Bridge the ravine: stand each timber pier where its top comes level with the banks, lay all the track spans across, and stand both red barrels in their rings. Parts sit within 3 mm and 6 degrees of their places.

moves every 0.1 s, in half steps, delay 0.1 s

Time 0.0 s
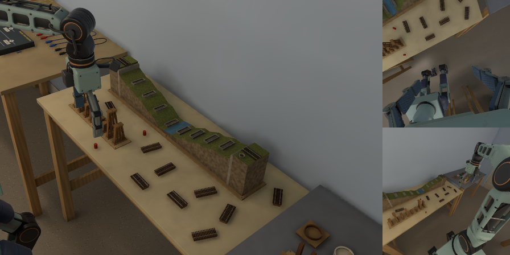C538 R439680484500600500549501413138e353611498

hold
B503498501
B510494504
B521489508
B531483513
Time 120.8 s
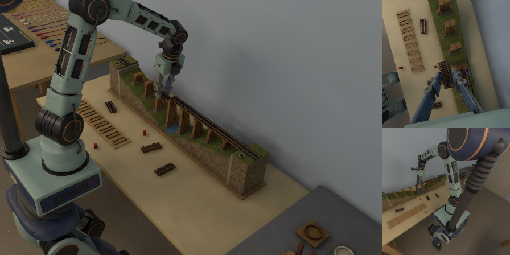C538 R487727601485597517577500564030e437620539

R513516560
R506528532
R503520511
R502508501
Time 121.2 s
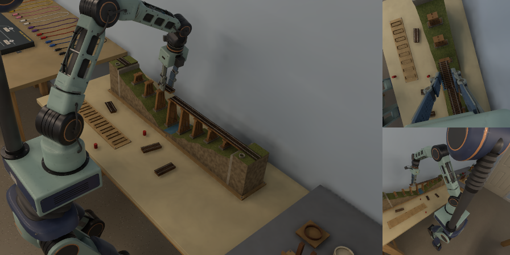C538 R490729615485597518577500564030e441626548

hold
hold
R497504501500498500500
R496512502
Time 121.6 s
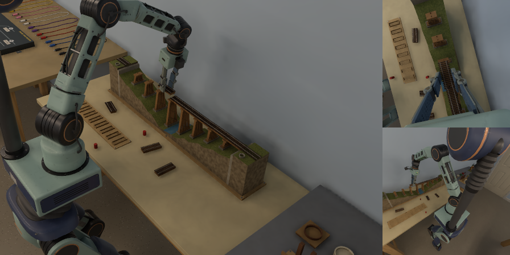C538 R490730615485597518577500564030e441626548

R499518502
R500518500
R502518497
R502514497
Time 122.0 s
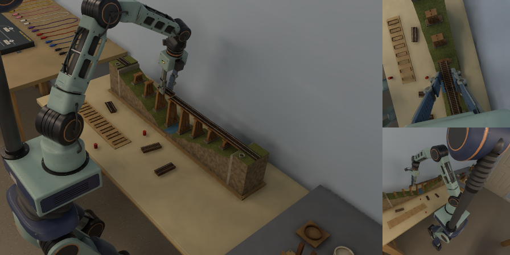C538 R490733615485597518576500564030e442627549

R501508498
hold
hold
R500502500500500500521
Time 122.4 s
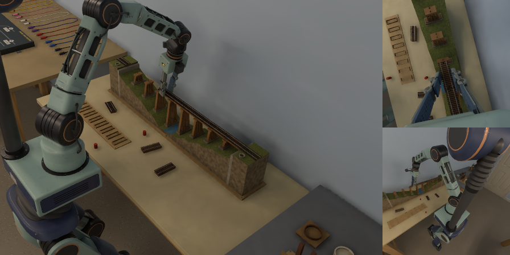C538 R490735615485597518577500564030e443627550

hold
hold
hold
hold
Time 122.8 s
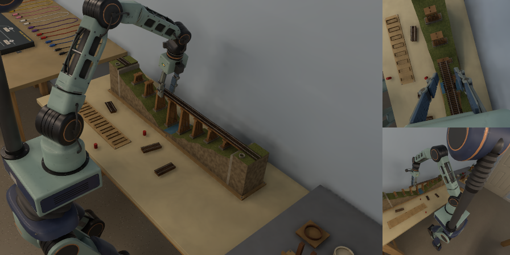C538 R490736615485597518577500564052e443627550

hold
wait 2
R500478500
R499458494498502499500
R485456472498512499500
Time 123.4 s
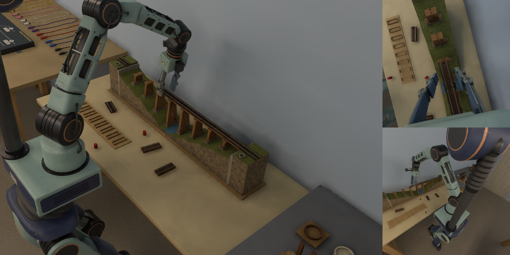C538 R490732615485597518577500564051e442627549

R469472443497526498500
R469490413495540497500
R479506393492550497500
R494518388492556497500
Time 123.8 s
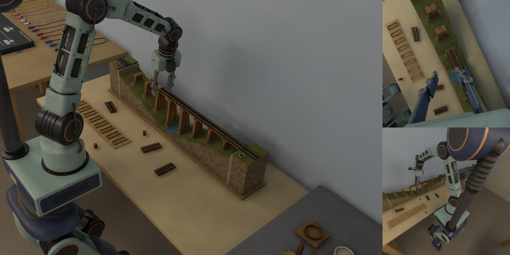C538 R484728601491598518589499546051e434619539

R505522393491560499500
R513524400490560501500
R517524407490560501500
R520526407488562500500
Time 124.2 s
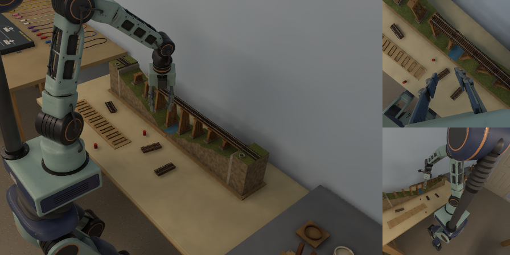C538 R486733578499599515600500502051e427614527

R521528409488562500500
R520536411489560503500
R520546411491560504500e513506520
R517562416492560505500
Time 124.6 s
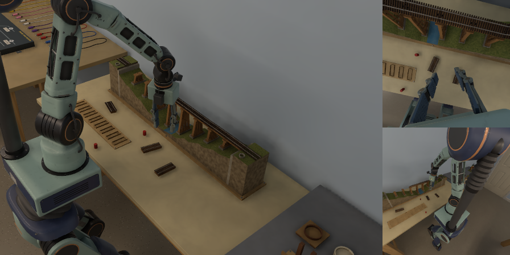C538 R490740558503600507590500457051e427613524

R512574427492556505500
R509584444492548505500
R505590461495540504500
R501576479497524501500
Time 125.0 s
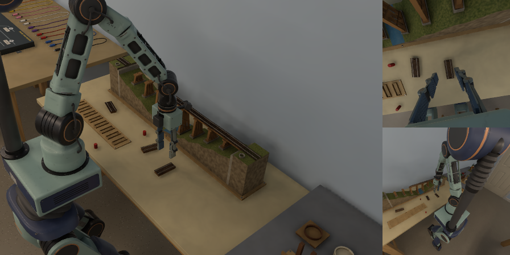C538 R492757544500600501566501425051e436617534

R501556491498510499500
R498528499
hold
hold
